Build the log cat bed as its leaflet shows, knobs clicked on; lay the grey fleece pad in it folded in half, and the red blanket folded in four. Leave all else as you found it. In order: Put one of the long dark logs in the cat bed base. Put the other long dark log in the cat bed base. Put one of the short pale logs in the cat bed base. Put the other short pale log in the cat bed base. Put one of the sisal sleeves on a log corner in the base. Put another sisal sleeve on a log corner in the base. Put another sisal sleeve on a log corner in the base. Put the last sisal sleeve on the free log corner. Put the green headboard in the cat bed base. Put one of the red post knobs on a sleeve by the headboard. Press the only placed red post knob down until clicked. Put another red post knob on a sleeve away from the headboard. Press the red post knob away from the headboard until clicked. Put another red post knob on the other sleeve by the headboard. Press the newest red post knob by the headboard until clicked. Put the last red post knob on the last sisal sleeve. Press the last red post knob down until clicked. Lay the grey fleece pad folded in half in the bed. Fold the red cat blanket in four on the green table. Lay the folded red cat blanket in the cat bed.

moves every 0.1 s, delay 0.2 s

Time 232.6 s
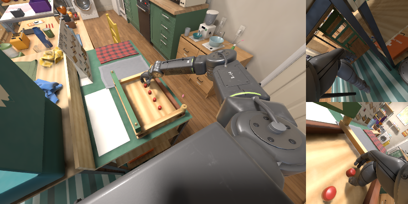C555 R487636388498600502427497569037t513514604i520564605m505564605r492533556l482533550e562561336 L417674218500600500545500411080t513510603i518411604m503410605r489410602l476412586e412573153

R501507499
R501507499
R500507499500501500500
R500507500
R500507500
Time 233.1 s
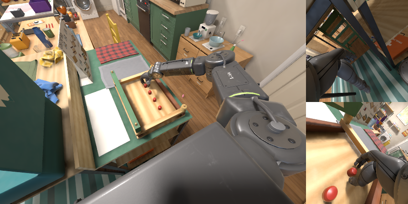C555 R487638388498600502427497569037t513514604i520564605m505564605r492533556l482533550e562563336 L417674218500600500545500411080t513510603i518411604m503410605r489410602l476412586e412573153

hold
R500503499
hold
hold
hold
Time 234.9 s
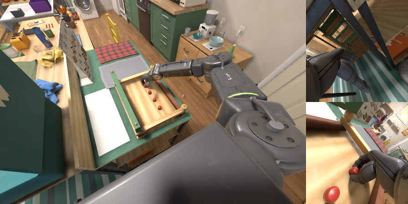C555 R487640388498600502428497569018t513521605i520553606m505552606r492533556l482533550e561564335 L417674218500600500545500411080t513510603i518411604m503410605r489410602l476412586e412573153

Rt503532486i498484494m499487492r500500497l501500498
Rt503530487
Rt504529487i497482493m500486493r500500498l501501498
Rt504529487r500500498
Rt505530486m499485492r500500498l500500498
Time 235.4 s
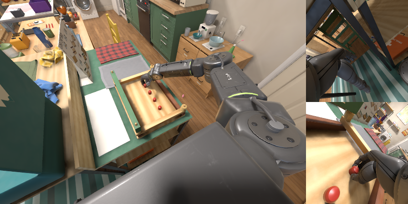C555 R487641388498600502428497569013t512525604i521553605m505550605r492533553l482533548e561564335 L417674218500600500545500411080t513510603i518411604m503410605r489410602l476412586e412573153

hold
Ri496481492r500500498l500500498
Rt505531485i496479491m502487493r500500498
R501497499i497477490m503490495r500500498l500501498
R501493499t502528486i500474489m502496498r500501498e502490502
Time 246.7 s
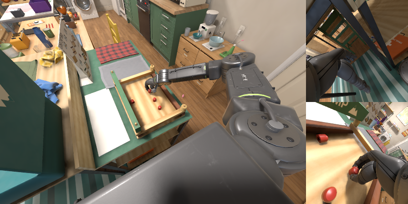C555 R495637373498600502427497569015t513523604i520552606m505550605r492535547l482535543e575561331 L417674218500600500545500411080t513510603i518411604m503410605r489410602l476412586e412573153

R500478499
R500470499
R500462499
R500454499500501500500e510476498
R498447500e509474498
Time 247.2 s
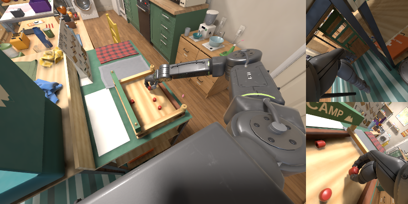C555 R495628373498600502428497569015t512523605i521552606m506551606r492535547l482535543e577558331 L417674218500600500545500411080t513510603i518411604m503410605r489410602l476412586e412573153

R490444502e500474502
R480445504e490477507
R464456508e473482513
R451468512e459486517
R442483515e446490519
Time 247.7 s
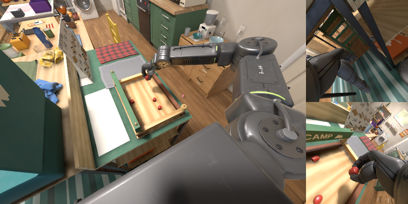C555 R491605374498600503428496569015t512523605i521552606m506551606r492535547l482535543e578549331 L417674218500600500545500411080t513510603i518411604m503410605r489410602l476412586e412573153

R437492516t503514496m499495498
R436498516
R437500516
R440501515501500501500
R444501514t503514496i497489496
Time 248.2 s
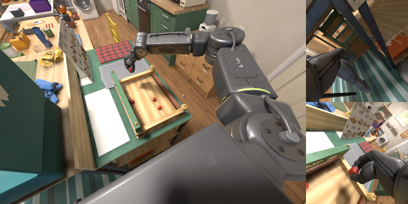C555 R466599381498600502428497569015t512523605i521552606m505550606r492535547l482535543e557545338 L417674218500600500545500411080t513510603i518411604m503410605r489410602l476412586e412573153

R450501512
R457501511
R466502509
R474503507
R483506505
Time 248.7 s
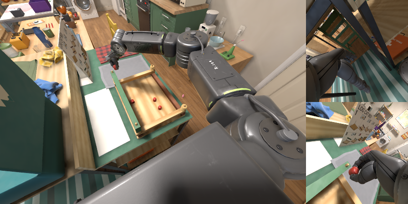C555 R444598387498600502428497569015t513523605i519552606m505550606r492535547l482535543e532548339 L417674218500600500545500411080t513510603i518411604m503410605r489410602l476412586e412573153

R490508503
R497510501
R500510501
R501507500
Re497495500
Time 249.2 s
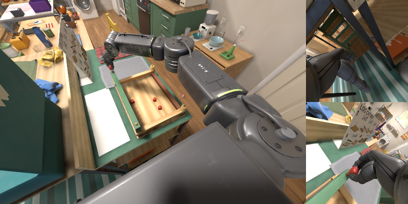C555 R437601389498600502428497569015t513523605i519552606m505550606r492535547l482535543e521551336 L417674218500600500545500411080t513510603i518411604m503410605r489410602l476412586e412573153

hold
hold
hold
hold
Rt501514496m500497498
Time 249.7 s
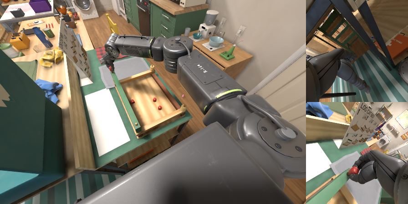C555 R437603389498600503428496569015t513523605i519552606m505550606r492535547l482535543e521551336 L417674218500600500545500411080t513510603i518411604m503410605r489410602l476412586e413574153

hold
R502500500
R503500500
hold
hold
hold
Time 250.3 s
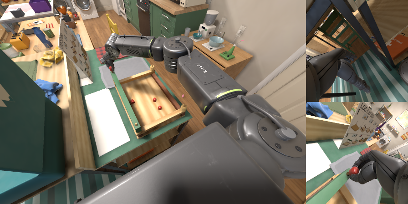C555 R437603389498600503428496569015t512523605i519552606m505550605r492535547l482535543e521551336 L417674218500600500545500411080t513510603i518411604m503410605r489410602l476412586e413573153

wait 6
R501501499
R500501498
hold
R500502497
R500502498
R500502498
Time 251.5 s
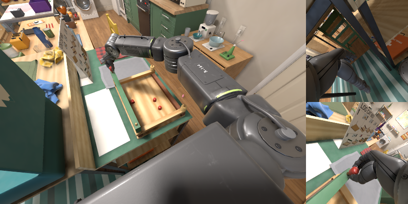C555 R437603389497600503428496569015t512523605i519552606m505550605r492535547l482535543e521551336 L417674218500600500545500411080t513510603i518411604m503410605r489410602l476412586e413573153

hold
hold
R501500499m501497499
hold
hold
R501501499
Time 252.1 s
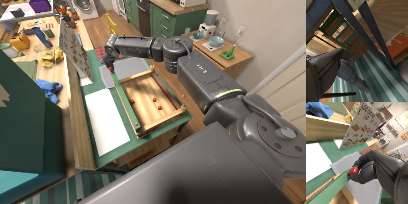C555 R437603388498600503428496569015t512523605i519552606m505550605r492535547l482535543e521551336 L417674218500600500545500411080t513510603i518411604m503410605r489410602l476412586e413573153

hold
R501502499
R502503500
R502503500
R502503500
hold
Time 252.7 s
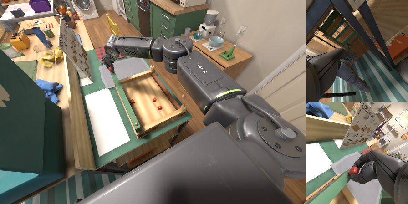C555 R437604388497600503428496569015t512523605i519552606m506551605r492535547l482535543e521551336 L417674218500600500545500411080t513510603i518411604m503410605r489410602l476412586e413573153

R501503499
R501503499
R501503499
hold
R502503499t504514496m499497499
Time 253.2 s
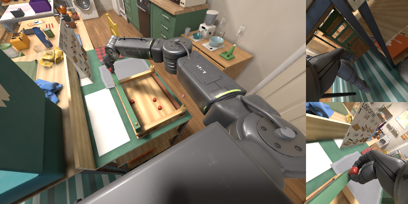C555 R437605388497600503428496569015t512523605i519552606m506551605r492535547l482535543e521552336 L417674218500600500545500411080t513510603i518411604m503410605r489410602l476412586e413573153

hold
R502504499
hold
R501503499
hold
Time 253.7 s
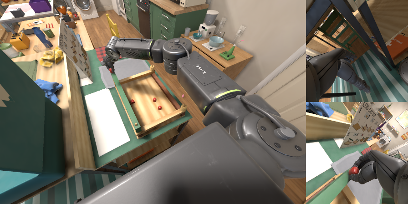C555 R437606388497600503428496569015t513523605i519552606m505550605r492535547l482535543e521552336 L417674218500600500545500411080t513510603i518411604m503410605r489410602l476412586e413573153

R501503499
R501503499
R501503499
R501503499
hold
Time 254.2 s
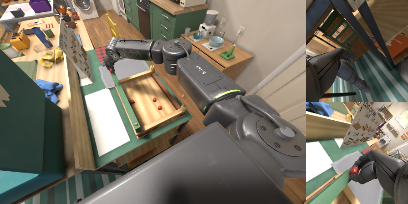C555 R437607388497600503428496569015t513523605i519552606m505551605r492535547l482535543e520553336 L417674218500600500545500411080t513510603i518411604m503410605r489410602l476412586e413573153

R501503499t502513496
hold
R501501499
hold
hold
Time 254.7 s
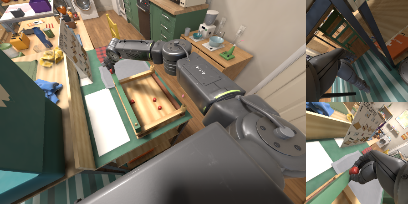C555 R437607388497600503428496569015t512523604i519552606m505551605r492535547l482535543e520553336 L417674218500600500545500411080t513510603i518411604m503410605r489410602l476412586e413574153

hold
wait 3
Rt504523492i498484494m500492497
Rt506535483i497478489m500486493l500499501
Rt507538480i496476488m499484492
Ri496475488
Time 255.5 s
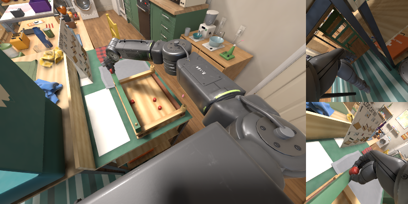C555 R437607388497600503428496569015t512524604i520552606m505551605r492535547l482535543e520553336 L417674218500600500545500411080t513510603i518411604m503410605r489410602l476412586e413573153

Rl500501499
Ri494474487
R500500500i495473486m504489495
hold
hold
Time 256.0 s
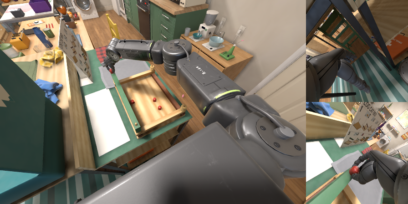C555 R437607388497600503428496569010t510527603i521552606m501546604r492536547l481535543e520553336 L417674218500600500545500411080t513510603i518411604m503410605r489410602l476412586e412573153

R499502497t511533482i494472485m499490494r500501500
R499504496t513528485i494469484m498487492
R500507497t511530483i495476490
R500509498
R501510499t512531482i494476489m499487492
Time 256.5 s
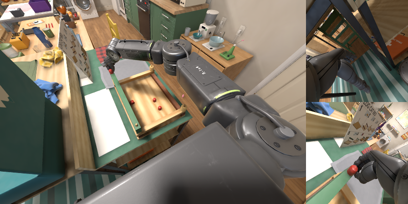C555 R437607388497600503428496569000t506534601i521551605m505541602r492536547l481536543e520553336 L417674218500600500545500411080t513510603i518411604m503410605r489410602l476412586e413573152

Rt509526484m499483489
R503508496t509523485
R503509497i495481491m498481489
Rt508523485
R502509497m498480488
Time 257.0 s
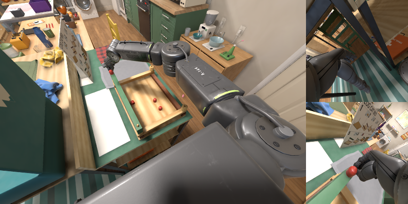C555 R436609389497600503428495569000t509542599i520543604m506545605r492536547l481536543e520554336 L417675218500600500545500411080t513510603i518411604m503410605r489410602l476412586e413574153

Rt508523485
Rm498479487
Rt508523485
hold
Rt508524485
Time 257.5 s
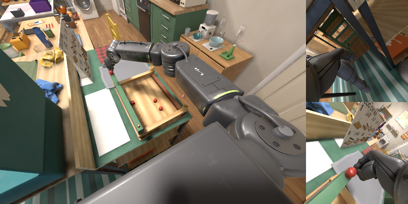C555 R436609389497600503428495569000t509543599i518537603m505546606r492536547l481536543e520555336 L417675218500600500545500411080t513510603i518411604m503410605r489410602l476412586e413574153

hold
Rt508524484m498478487
hold
Rm498477486
Ri497490495
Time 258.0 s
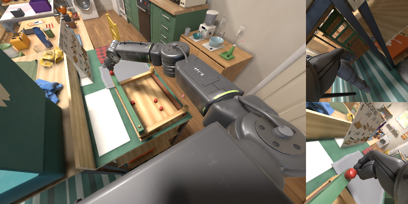C555 R436609389497600503428496569000t509544600i517534601m505546606r492536547l481536543e520555336 L417674218500600500545500411080t513510603i518411604m503410605r489410602l476412586e413574153

hold
hold
R502502500t508525483i497491494
hold
R502500500
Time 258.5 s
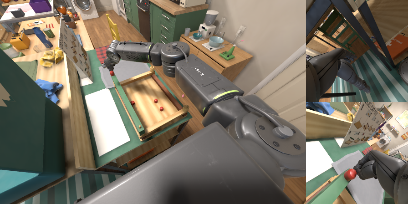C555 R436609389497600503428496569000t509543600i517532601m505546606r492536547l481536543e519555336 L417674218500600500545500411080t513510603i518411604m503410605r489410602l476412586e413574153

R502498500m498477486
R502496499i497492495
R502496499
hold
Rt508526482
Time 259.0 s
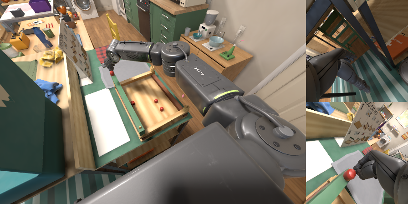C555 R437609388497600503428496569000t509543600i517532601m505545607r492536547l481536543e520554335 L417674218500600500545500411080t513510603i518411604m503410605r489410602l476412586e413573152

Rt507522486i498493496m498479487r499501498l500500499
Rt506515492i499497498m498483491l500501498
R501499499t505507496i501500500m499488494
R501497500t504499500i502504502m499493497r500501498
R501495500t504494501i503506502m498496498r500500499l500500501
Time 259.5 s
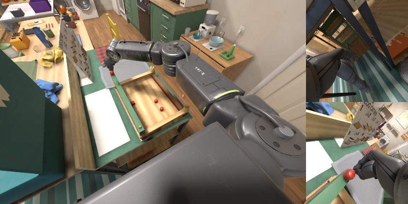C555 R437608388497600503428496569000t510542601i517533602m506545607r491537546l481536542e520554336 L417674218500600500545500411080t513510603i518411604m503410605r489410602l476412586e413573153

R501494501i502506502r500499502l501498502
R501494501t503496501r500499504l501498503
R501493501r500499504l501498503
R501492500r500499503l501499503
R501490499
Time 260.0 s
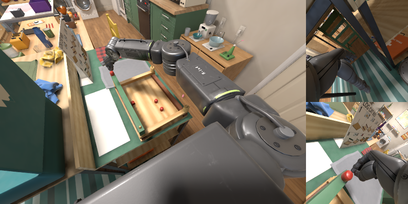C555 R437606389497600503428496569000t511539601i519537603m504544607r491536547l481535543e520553336 L417674218500600500545500411080t513510603i518411604m503410605r489410602l476412586e413573153

R501488499m501496498
R502487499t502497501
R502488500
R502489500i501502501
R501492500i501501501
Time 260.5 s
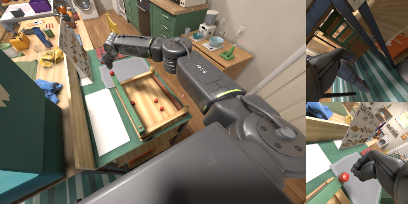C555 R436601389497600503428496569000t511538601i520538604m505544606r491535550l482534545e520551336 L417674218500600500545500411080t513510603i518411604m503410605r489410602l476412586e413573153

Rr500500501
hold
hold
R502501499t501501500i500499500m500497499
Rt505501500i501505501m500499500
Rt523511496i504527503m501515505r500496506l501499502
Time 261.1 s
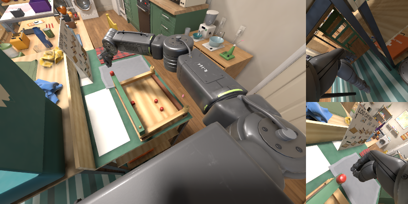C555 R436598389497600503428496569000t512536601i521540605m505543606r491535551l482534546e520549336 L417674218500600500545500411080t513510603i518411604m503410605r489410602l476412586e413573153

Rt536522486i504554496m502547504r499506534l500499517
Rt535534474i503570478m499569492r495544549l494518538
Rt517538466i499553475m497564478r494582528l484554534
Rt502530471i498529479m497538478r495580497l482568509
Rt496518482i497513487m498518486l486548491
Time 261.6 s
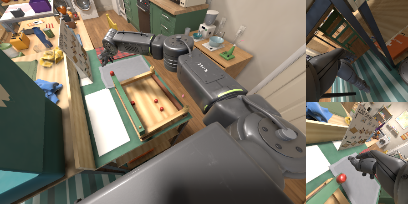C555 R436598389497600503428496569026t552562585i526601599m506599607r489555597l481539576e521549336 L417674218500600500545500411080t513510603i518411604m503410605r489410602l476412586e413573153

Rt495508494i496502498m499504497l496519489
Rt497496505i492480514m499480512r500492506l500501499
Rt493481511i491450522m500434511r502451517l505476511
Rt485469511i495434515m501417480r505421494l513444502
Rt475461501i499448503m502438463r506430466l515440477
